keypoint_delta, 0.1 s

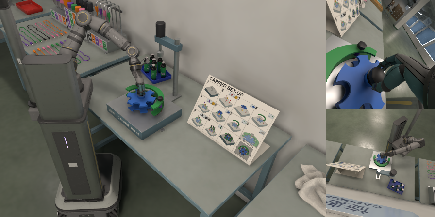R -113 908 1262, 1 100 0, 26 0 -96, 38, tips 6 13 104, 20 63 105, 5 64 106. Base. Camera 1082, 1 63 77, 100 -1 0

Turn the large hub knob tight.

R500501501507499487490500514t515519497i498490498m499489497 B500500500
